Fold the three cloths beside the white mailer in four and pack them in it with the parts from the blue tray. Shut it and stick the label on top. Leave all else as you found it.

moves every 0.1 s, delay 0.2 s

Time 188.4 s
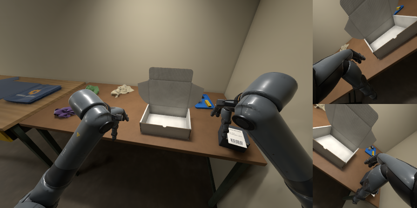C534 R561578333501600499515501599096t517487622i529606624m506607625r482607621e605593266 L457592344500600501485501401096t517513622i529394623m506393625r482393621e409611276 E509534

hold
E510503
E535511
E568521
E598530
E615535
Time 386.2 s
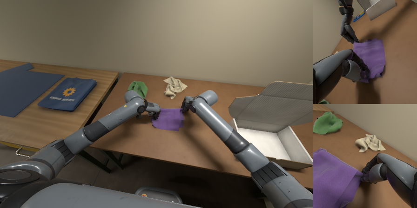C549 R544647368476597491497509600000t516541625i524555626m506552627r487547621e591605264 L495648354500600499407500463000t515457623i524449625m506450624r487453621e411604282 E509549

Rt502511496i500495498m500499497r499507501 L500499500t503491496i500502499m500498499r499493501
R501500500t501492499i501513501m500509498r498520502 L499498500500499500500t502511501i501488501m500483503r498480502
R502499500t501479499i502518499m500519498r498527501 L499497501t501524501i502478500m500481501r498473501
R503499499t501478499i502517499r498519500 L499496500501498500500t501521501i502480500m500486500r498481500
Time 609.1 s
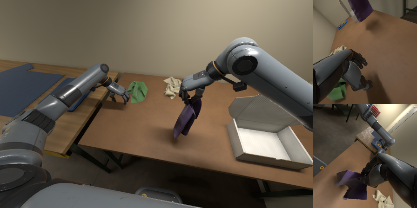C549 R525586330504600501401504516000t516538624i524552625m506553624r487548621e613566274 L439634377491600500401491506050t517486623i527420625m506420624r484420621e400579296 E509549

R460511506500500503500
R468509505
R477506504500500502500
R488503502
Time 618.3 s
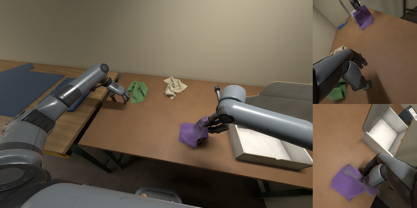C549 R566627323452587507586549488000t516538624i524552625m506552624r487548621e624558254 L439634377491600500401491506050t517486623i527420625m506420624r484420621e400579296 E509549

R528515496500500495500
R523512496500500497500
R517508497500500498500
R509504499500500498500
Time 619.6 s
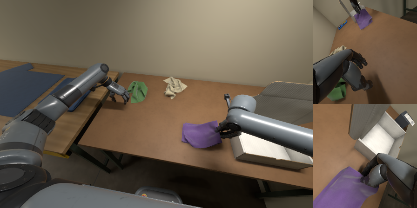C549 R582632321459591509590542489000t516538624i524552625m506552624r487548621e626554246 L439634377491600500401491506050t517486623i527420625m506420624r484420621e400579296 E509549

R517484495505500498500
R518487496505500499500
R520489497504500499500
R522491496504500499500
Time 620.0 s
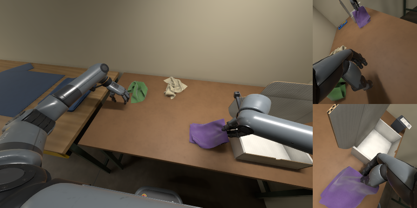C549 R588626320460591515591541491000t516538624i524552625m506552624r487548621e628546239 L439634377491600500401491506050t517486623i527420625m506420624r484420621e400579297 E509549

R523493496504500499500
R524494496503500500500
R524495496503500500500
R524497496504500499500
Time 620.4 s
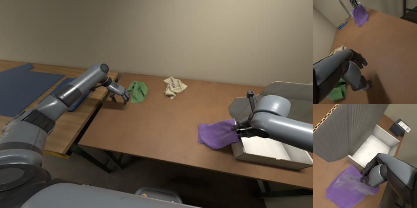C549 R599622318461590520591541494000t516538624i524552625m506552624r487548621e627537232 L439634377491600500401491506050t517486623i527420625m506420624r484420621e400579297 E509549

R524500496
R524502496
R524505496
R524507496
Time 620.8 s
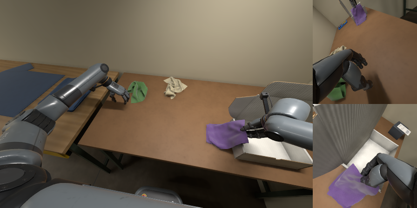C549 R610623317462590523591540495000t516538624i524552625m506552624r487548621e625531227 L439634377491600500401491506050t517486623i527420625m506420624r484420621e400579296 E509549

R523509497
R521510497
R518512497
R516515497500501499500
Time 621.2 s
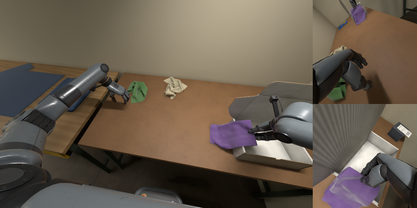C549 R619627315462590523591540495000t516538624i524552625m506552624r487548621e625530226 L439634377491600500401491506050t517486623i527420625m506420624r484420621e400579296 E509549

R514519498500501498500
R513522498500500498500
R513522498500500498500
R514520498
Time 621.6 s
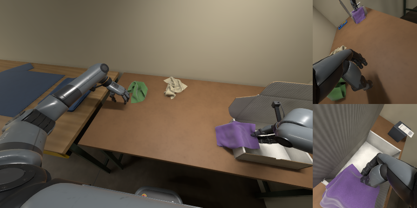C549 R625634314463590523592539495000t516538624i524552625m506552624r487548621e626534227 L439634377491600500401491506050t517486623i527420625m506420624r484420621e400579296 E509549

R514516498499501497500
R516512497498502495500
R519510497498502493500
R521508497498502492500
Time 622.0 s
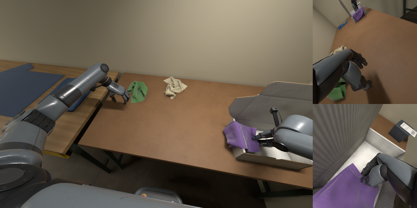C549 R632642313469593521594533492000t516538624i524552625m506553624r487548621e627539228 L439634377491600500401491506050t517486623i527420625m506420624r484420621e400579296 E509549

R522506497497502492500
R523505497497503492500
R522504497497503490500
R521503497497502488500e501507505
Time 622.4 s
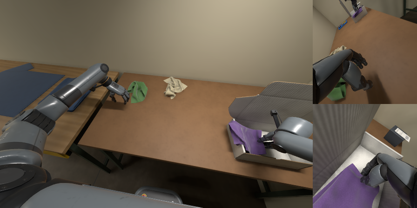C549 R641645312479596519597523489000t516538624i524552625m506553624r487548621e628543230 L439634377491600500401491506050t517486623i527420625m506420624r484420621e400579296 E509549

R521502497496502487500e501507506
R521501498496502487500
R516501498497502489500
R512500498498501492500
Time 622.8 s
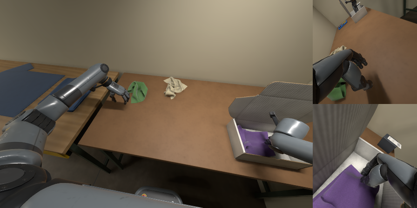C549 R651646311497599514599505485000t516538624i524552625m506552624r487548621e628547232 L439635377491600500401491506050t517486623i527420625m506420624r484420621e400579296 E509549

R506500499499501496500
R502500499
hold
hold
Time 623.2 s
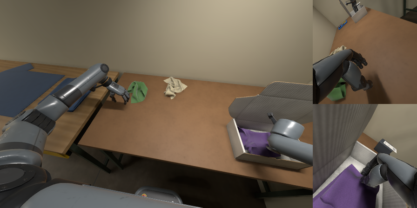C549 R655646310505599512599497484000t516538624i524552625m506552624r487548621e628549233 L439635377491600500401491506050t517486623i527420625m506420624r484420621e400579296 E509549

R500500500
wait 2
R503504499499499502500
R507507498498499503500
R506505498
hold
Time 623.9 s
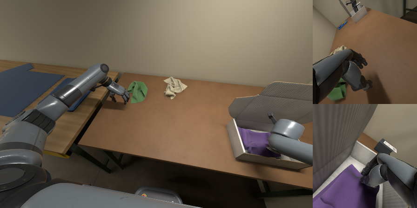C549 R655647310503599511599499484000t516538624i524552625m506552624r487548621e628549233 L439635377491600500401491506050t517486623i527420625m506420624r484420621e400579296 E509549

hold
hold
hold
Rt503516494i499491496
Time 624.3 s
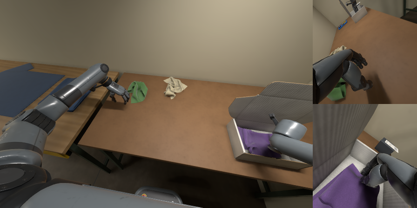C549 R656648310502599510599499485000t516538624i524552625m506553624r487548621e628549233 L439635377491600500401491506050t517486623i527420625m506420624r484420621e400579296 E509549

Rt502509496i500497498m500501499r500506500
Rt501497499i501509500m500509500r499512500
Rt501489500i501511500m500512500r499516501
Rt501487501i501514500m500513501r499510500
Rt500491501i501509500m500507501r499508500
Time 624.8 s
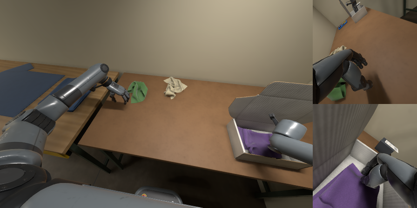C549 R656648310502599510599499485003t516538623i524556624m506558624r487556621e628549233 L439635377491600500401491506050t517486623i527420625m506420624r484420621e400579296 E509549

Ri500504500r500505499
hold
hold
hold
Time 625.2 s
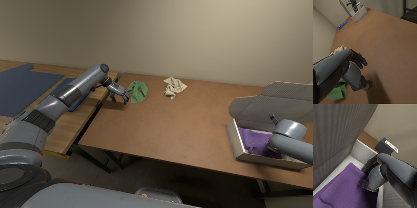C549 R656648310502599510599499484024t517526624i525567624m506567625r486566621e628549233 L439635377491600500401491506050t517486623i527420625m506420624r484420621e400579296 E509549

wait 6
R499494500501500501500
R499488500502500502500
R497482501503500503500
R494481501504501503500
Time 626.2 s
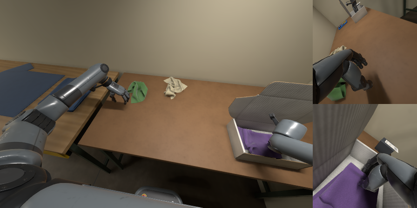C549 R656646310501599511599500484024t517526624i525567624m506567625r486567621e628547232 L439635377491600500401491506050t517486623i527420625m506420624r484420621e400579296 E509549

R492486503504501503500
R490494504503501504500
R487499506503501505500
R484502507503501506500
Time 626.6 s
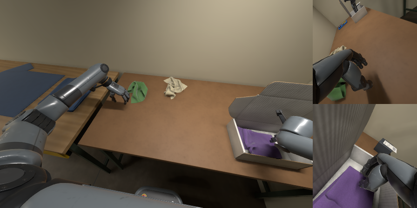C549 R653640311497599516598506484024t517526624i525567624m506567625r486567621e628542230 L439635377491600500401491506050t517486623i527420625m506420624r484420621e400579297 E509549

R485503506502501505500
R487502505501501503500
R492501503
hold
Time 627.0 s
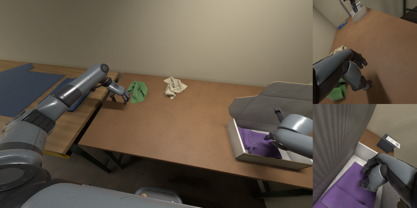C549 R647641313490598520597513482024t517526624i525567624m506567625r486567621e628543231 L439635377491600500401491506050t517486623i527420625m506420624r484420621e400579296 E509549

hold
hold
R500502499500500503500t500507500i500496500m500495500r500496500
R500504498500500506500
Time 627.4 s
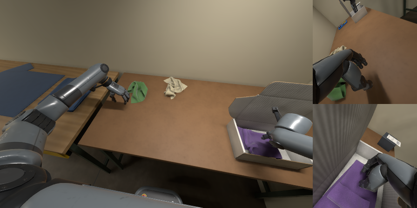C549 R645641314490597520597514482024t517526624i525567624m506567625r486567621e628543231 L439635377491600500401491506050t517486623i527420625m506420624r484420621e400579296 E509549

R500505497501500510500t500506500i500496500m500495500r500496500
R499506498501500513500t500505500i500495500m500495500r500496500
R499507498501500513500t500504500m500495500r500496500
R498508499501500511500i500495500m500496500r500496500
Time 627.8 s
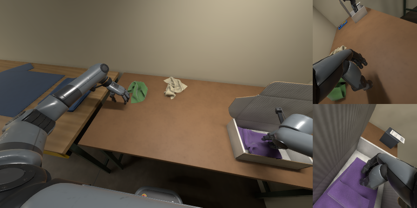C549 R644643313474594521594530482010t517534624i525561625m506560625r486562621e628542231 L439635377491600500401491506050t517486623i527420625m506420624r484420621e400579296 E509549

R497509500501500506500t500503499i500499500m500499500r500496500
R495509501t501507498i500496499m500498499
R496508500t500501500i500498500m500499500
R497506500t500498501
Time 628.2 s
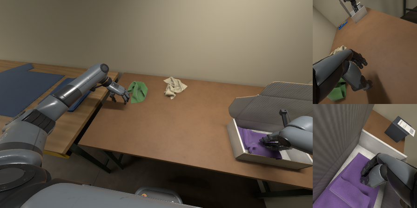C549 R643647313467592522591537482002t517539623i524558624m506557625r486558621e628543231 L439635377491600500401491506050t517486623i527420625m506420624r484420621e400579296 E509549

R498503500
hold
hold
R499500500
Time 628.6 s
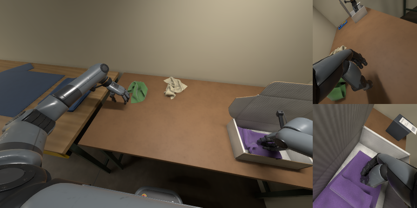C549 R642648313467592522591537482003t517537624i524556625m506557625r487557621e628545231 L439635377491600500401491506050t517486623i527420625m506420624r484420621e400579296 E509549

R496500500
R494500501
R494499501
R494499501
R494500501
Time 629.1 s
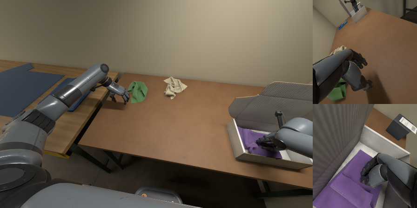C549 R640648314467592522591537482003t517537624i524556625m506557625r487557621e628545231 L439635377491600500401491506050t517486623i527420625m506420624r484420621e400579296 E509549

R494500501
R495500501
R495500501
R494500501
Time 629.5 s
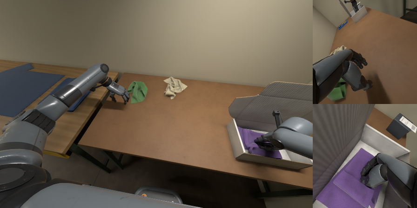C549 R638648314467592522591537482003t517537624i524556625m506557625r487557621e628545231 L439635377491600500401491506050t517486623i527420625m506420624r484420621e400579296 E509549

R494500501
R494500502500499501500
R494499502
R494499501
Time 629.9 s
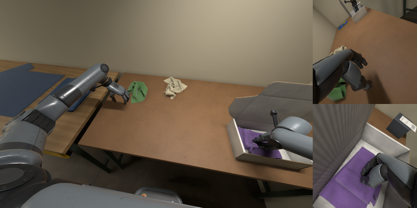C549 R635648315467592522591537483003t517537624i524556625m506557625r487557621e628545232 L439635377491600500401491506050t517486623i527420625m506420624r484420621e400579296 E509549

R494500501
R494500501
R494500501
R495499501
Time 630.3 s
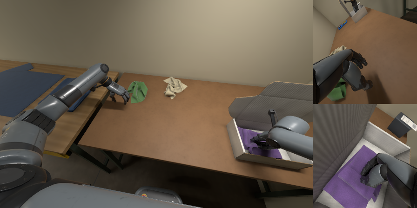C549 R633648315466592522591538483003t517537624i524556625m506557625r487557621e628546232 L439635377491600500401491506050t517486623i527420625m506420624r484420621e400579296 E509549

R495499501
R494499501
R494500501
R495500501
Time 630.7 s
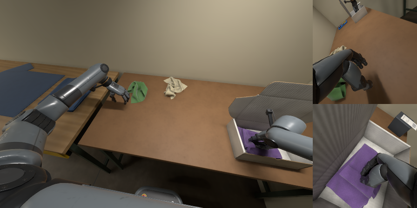C549 R631648315466592522591538483003t517537624i524556625m506557625r487557621e628546232 L439635377491600500401491506050t517486623i527420625m506420624r484420621e400579296 E509549

R495499501500500501500
R494499502
R494499501500500501500
R494499501
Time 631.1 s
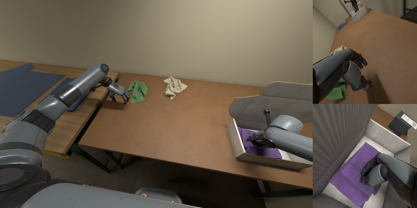C549 R628648316465591522591538483003t517537624i524556625m506557625r487557621e628546233 L439635377491600500401491506050t517486623i527420625m506420624r484420621e400579296 E509549

R495499501500500501500
R495499502
R495499501500499501500
R495500501501499502500
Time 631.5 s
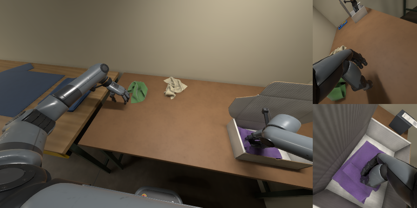C549 R626647317464591522590539483003t517537624i524556625m506557625r487557621e628547233 L439635377491600500401491506050t517486623i527420625m506420624r484420621e400579296 E509549

R495500501
R494500501500500501500
R494499501500500501500
R494499502
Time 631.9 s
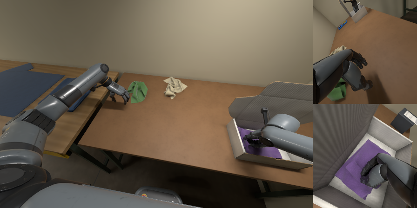C549 R623647317462590522590541484003t517537624i524556625m506557625r487557621e628547233 L439635377491600500401491506050t517486623i527420625m506420624r484420621e400579296 E509549

R495500502501500501500
R494501501501500502500
R494501501
R495500502501500501500
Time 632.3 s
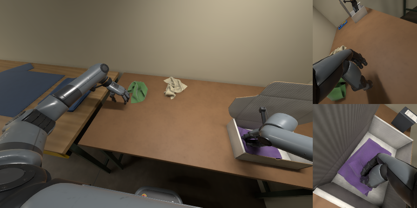C549 R621647318461589523589543485003t517537624i524556625m506557625r487557621e628547233 L439635377491600500401491506050t517486623i527420625m506420624r484420621e400579296 E509549

R495500502501499502500
R495500501
R495500501501500501500
R495500502501500501500
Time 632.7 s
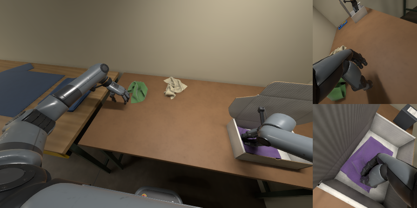C549 R619647319459588523588545486003t517537624i524556625m506557625r487557621e628547233 L439635377491600500401491506050t517486623i527420625m506420624r484420621e400579296 E509549

R496501501
R498500501
hold
hold
